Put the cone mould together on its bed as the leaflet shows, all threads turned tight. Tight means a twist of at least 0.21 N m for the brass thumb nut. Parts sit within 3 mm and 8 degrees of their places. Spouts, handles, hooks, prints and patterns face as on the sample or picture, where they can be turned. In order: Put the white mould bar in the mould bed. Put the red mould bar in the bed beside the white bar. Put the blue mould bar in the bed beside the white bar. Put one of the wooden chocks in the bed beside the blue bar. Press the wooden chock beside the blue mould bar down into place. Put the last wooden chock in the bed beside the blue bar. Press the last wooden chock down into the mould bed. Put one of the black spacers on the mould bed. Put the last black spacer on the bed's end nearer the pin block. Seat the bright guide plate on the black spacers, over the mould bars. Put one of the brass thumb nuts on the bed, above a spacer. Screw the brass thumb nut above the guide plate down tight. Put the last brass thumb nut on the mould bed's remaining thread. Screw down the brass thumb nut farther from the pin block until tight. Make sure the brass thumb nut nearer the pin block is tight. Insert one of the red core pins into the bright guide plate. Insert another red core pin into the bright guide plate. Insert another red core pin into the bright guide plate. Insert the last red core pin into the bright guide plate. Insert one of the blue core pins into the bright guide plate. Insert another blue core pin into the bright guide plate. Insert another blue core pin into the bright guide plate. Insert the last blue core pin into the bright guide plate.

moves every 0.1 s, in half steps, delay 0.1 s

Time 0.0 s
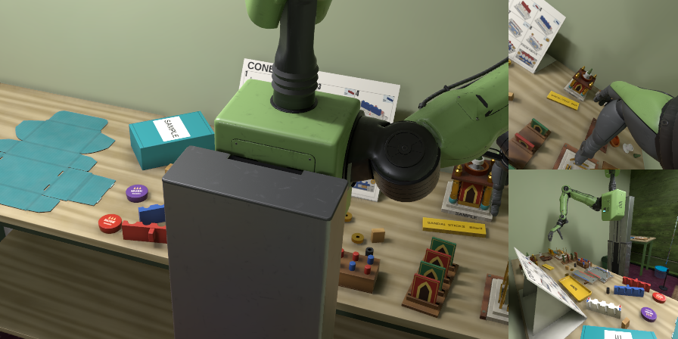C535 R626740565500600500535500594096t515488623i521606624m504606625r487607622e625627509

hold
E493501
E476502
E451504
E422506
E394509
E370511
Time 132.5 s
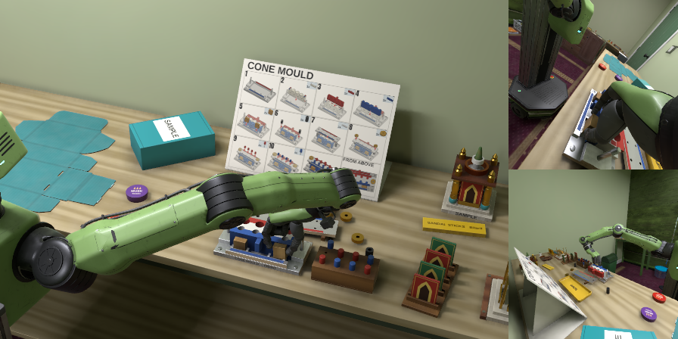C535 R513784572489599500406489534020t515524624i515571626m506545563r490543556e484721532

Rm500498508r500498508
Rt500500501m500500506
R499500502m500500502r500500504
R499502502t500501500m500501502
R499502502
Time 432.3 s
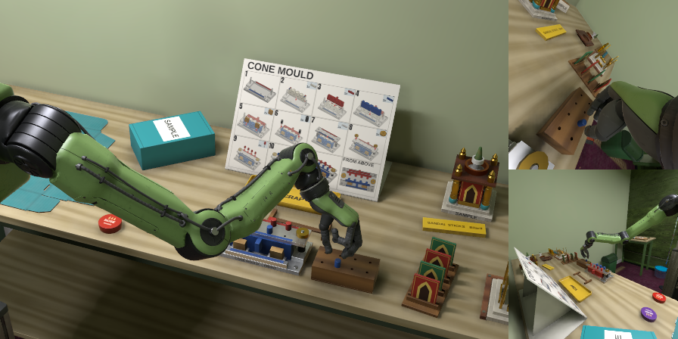C535 R544776560494596473596499474020t515529625i524564626m506564625r490540566e473736525

R502514500502502501500
R504530499502504501500
R502532500502500501500
R500528500
R498516500502498500500
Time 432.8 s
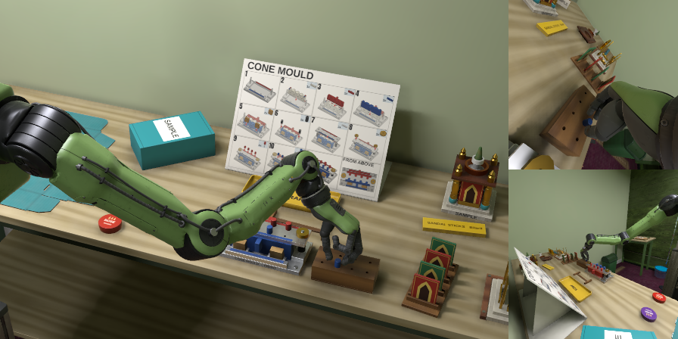C535 R545781560493597475596500473020t515529625i524564626m506564625r490540566e472737525

hold
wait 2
Rt500505500i500494500m500496500
Rt500506500i500493500m500495500
Rt500506500i500493500m500495500
Rt500506500i500493499m500495500
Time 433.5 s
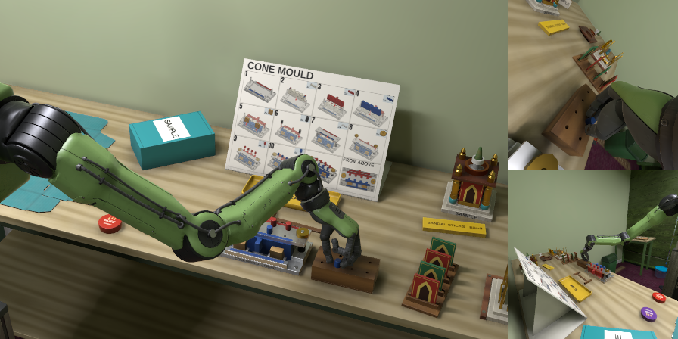C535 R544783560493597475596500473013t515533625i524560626m506561625r490540566e472737525

Rt500505500i500493500m500495500
Rt500502499i500497499m500499499
Rt501506497i499497498m500498498r500500499
Rr500500497
Rt501506498i499498499
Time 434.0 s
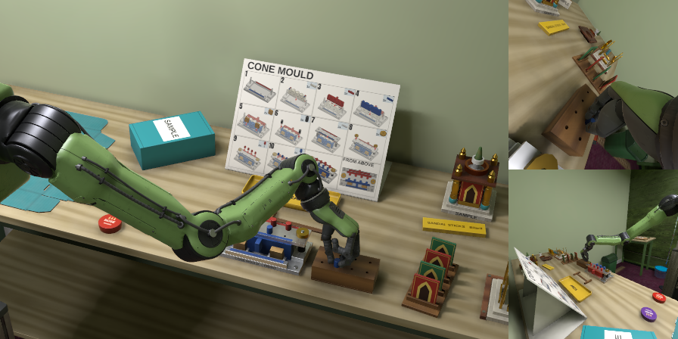C535 R545783560493597475596500473007t514535625i525555626m506558625r490540566e472737525

Rt501505499r500500497
hold
hold
Rr500501499
R500496500
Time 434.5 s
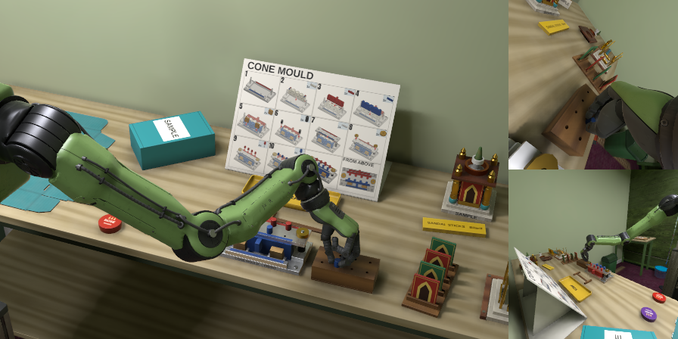C535 R544783560493597475596500473007t515536624i524556626m506558625r490540562e472737525

R500482500500504500500
R500466500500508500500
R500456500500510500500
R496454501
R481460513498496500500
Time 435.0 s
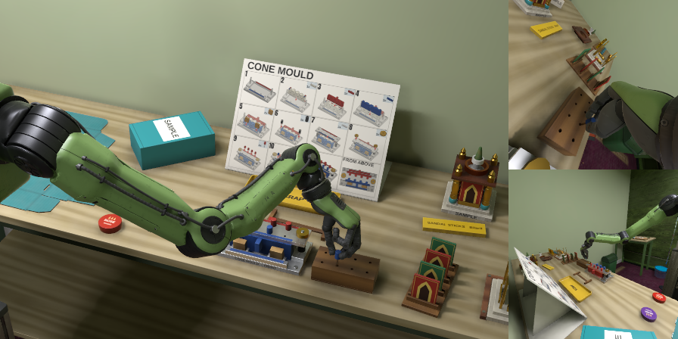C535 R544775560492597476595500468007t515536624i524556626m506558625r490541561e473735526

R461466524496484501500
R445472534496474499500
R437474538496468499500
R437478538496466499500
R439484536498468500500
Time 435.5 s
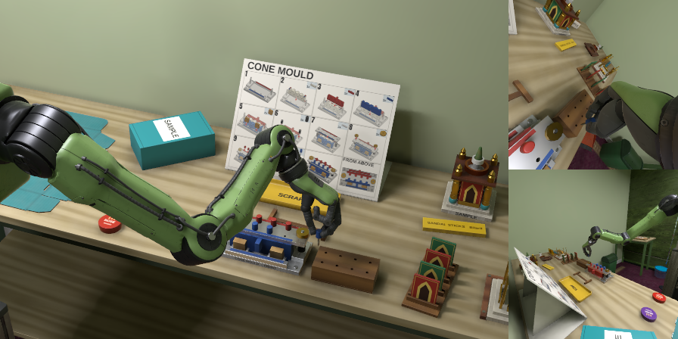C535 R532767568498596471599498488007t515536624i524556626m506558625r490541561e471738523

R441494535500470500500
R447502534502470500500
R456510532502474500500
R465514525502478500500
R474512521502484500500
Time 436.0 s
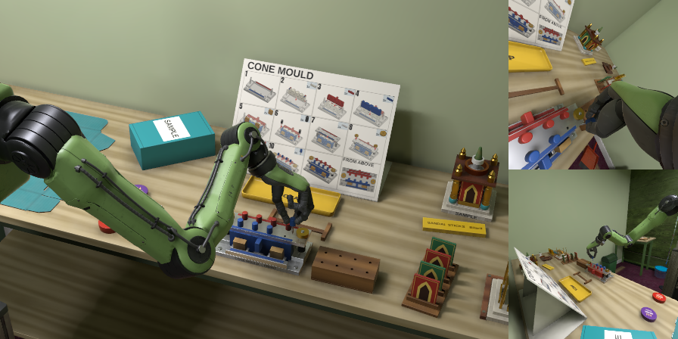C535 R519767576507596473599497516007t515536624i524556626m506558625r490541561e466744520

R481510515502490500500
R490506509502494500500
hold
hold
hold
R500502500503508503500
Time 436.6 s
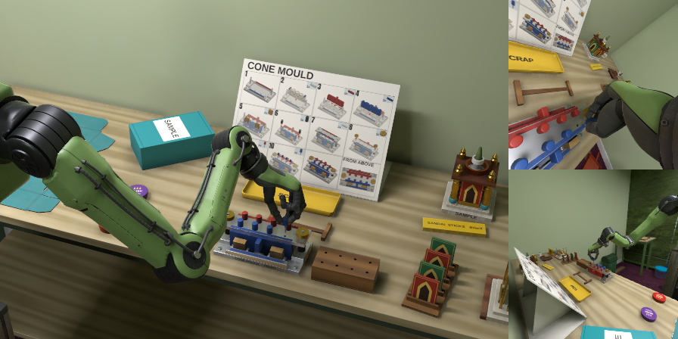C535 R515769579509596475597497523007t515536624i524556626m506558625r490541561e463746519

R502504500503514505500
R502504500503518505500
R502504500505518505500
R502506500505514503500
R500510500503508503500
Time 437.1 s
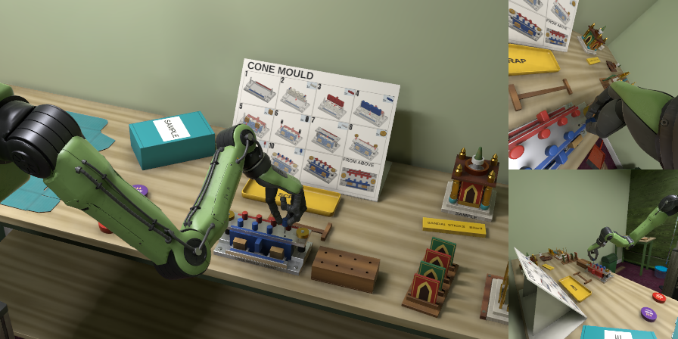C535 R516770579502597477599500511007t515536624i524556626m506558625r490541561e463746522

R500512500
R500512500t502505499i499496499
R500506500500498500500
hold
hold
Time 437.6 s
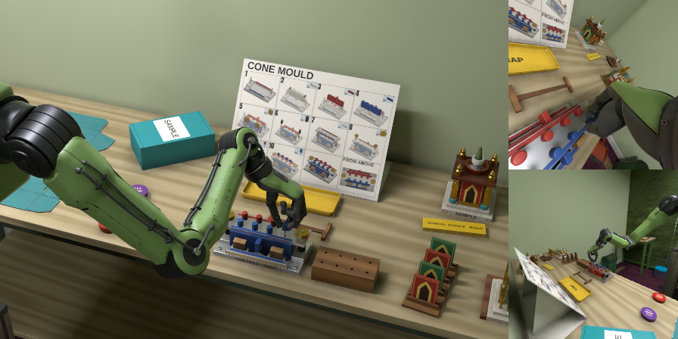C535 R516772579500598478600501507007t515536625i524556626m506558625r490541561e463746523

R500500498
R500506498
R500516500500496500500
R498522500500494500500
R498522500500494500500
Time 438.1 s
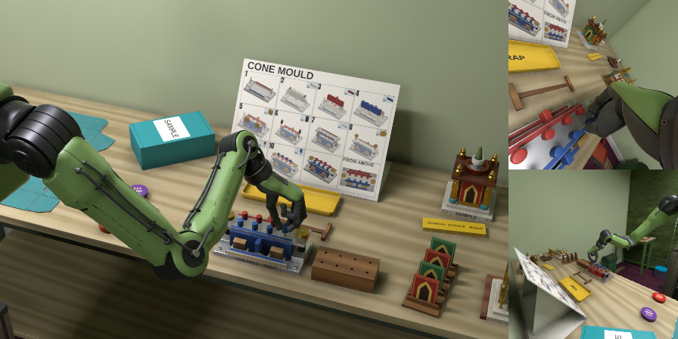C535 R516775579501598478600501509007t515536625i524556626m506558625r490541561e462747522

R500516500
hold
hold
hold
Rt500502499i499498499m500499500
Rt500501500i500499500m500499500
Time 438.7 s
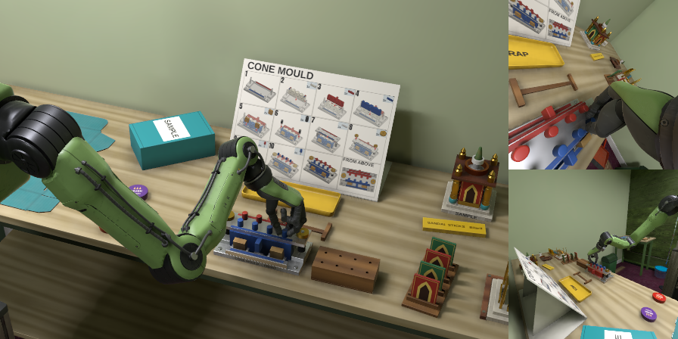C535 R516777579501598478599501511007t515536625i524556626m506558625r490541561e461748521

Rt500499500i500502500m500502500
Rt500497500i500503500m500503500
Rt500496500i500504500m500505500
Rt500495500i500507500m500505500r500500501
Rt500498500m500503500r500499503
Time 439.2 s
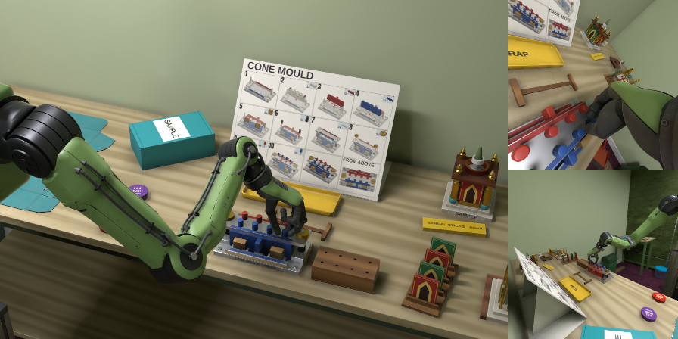C535 R516777579501598478599501511013t515532625i524559626m506561625r490541561e461748521

Ri500503500r500499504
hold
Rm501502501r500500502
Ri499500499
hold
Rm500503501
hold
